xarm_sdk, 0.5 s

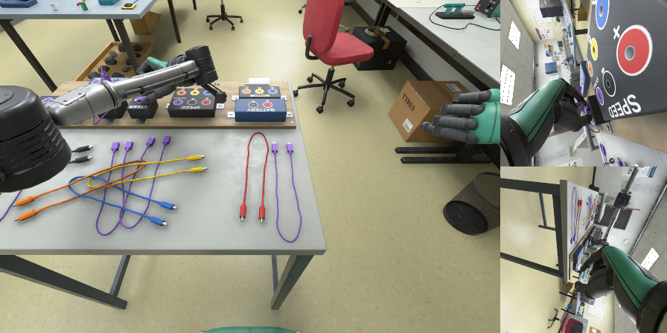R 484 -342 133, 80 21 -56, -26 97 0, 12, tips 15 27 124, 15 66 125, 7 43 74, -10 40 66, -21 39 60. L 686 278 57, -20 80 -56, -96 -28 -5, 9, tips 14 -30 124, 15 -64 125, 6 -43 74, -10 -40 66, -21 -39 60. Base. Head 0 40. Camera 163 0 399, 64 0 -77, 0 -100 0
right.set_servo_cartesian([483.6, -341.8, 133.4, -179.7, 56.0, -164.9])
right.set_gripper_position(110)
right.move_thumb(14.9, 27.1, 124.1)
right.move_index(15.5, 65.6, 125.1)
right.move_middle(6.6, 43.3, 74.0)
right.move_ring(-9.7, 40.4, 66.1)
right.move_little(-21.0, 38.6, 59.7)
left.set_servo_cartesian([685.5, 277.9, 56.8, -174.9, 56.0, -69.6])
left.set_gripper_position(79)
left.move_thumb(13.6, -30.0, 124.3)
left.move_index(15.0, -64.3, 125.2)
left.move_middle(6.4, -43.4, 74.3)
left.move_ring(-9.8, -40.3, 66.3)
left.move_little(-21.4, -39.4, 59.7)
base.move(0.0, 0.0, 0.0)
head.move(0.0, 39.9)

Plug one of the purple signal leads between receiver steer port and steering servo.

right.set_servo_cartesian([483.6, -341.9, 133.4, -179.7, 56.0, -164.9])
right.move_thumb(15.0, 27.0, 124.1)
right.move_index(15.4, 65.8, 125.0)
right.move_middle(5.7, 43.4, 73.8)
right.move_ring(-9.7, 39.9, 66.5)
right.move_little(-20.7, 38.6, 59.7)
left.set_servo_cartesian([685.5, 278.5, 53.2, -174.9, 55.9, -69.7])
left.set_gripper_position(37)
left.move_thumb(15.5, -32.7, 124.2)
left.move_index(15.0, -60.3, 125.2)
left.move_middle(6.4, -43.4, 74.5)
left.move_ring(-9.9, -40.4, 66.4)
left.move_little(-20.8, -39.5, 59.3)
base.move(0.0, -0.1, 0.0)
head.move(0.2, 39.8)
